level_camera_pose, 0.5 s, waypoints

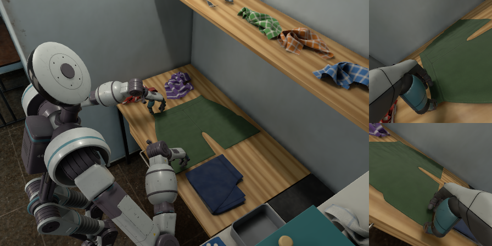R -14 1343 1000, 0 100 0, 85 0 52, 41, tips 22 27 153, 30 88 155, 6 89 154. L -148 1337 1431, 0 100 1, -85 0 -53, 41, tips 21 -27 153, 30 -89 155, 6 -89 154. Base. Camera 2212, 2 71 70, 100 -2 0
R496836500500600500585500552041t500500500i500500500m500500500 L463834608500600501415500447041t500500500i500500500m500500500 B500500500

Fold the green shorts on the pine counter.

R497841500501600500585500552042 L463840607500600502415501447042i500500499
